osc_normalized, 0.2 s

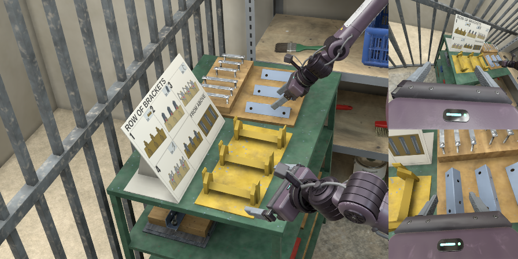R 444 -434 74, 66 -10 -74, -15 -99 1, 78. L 408 282 340, 66 -55 -51, -46 -83 30, 110. Base. Camera 305 1174 1238, 21 -75 -62, -98 -20 -9

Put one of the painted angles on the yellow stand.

[0.107, -0.020, -0.126, 0.000, 0.000, 0.000, -0.42, 0.000, 0.000, 0.000, 0.000, 0.000, 0.000, -1.00, 0.000, 0.000, 0.000]
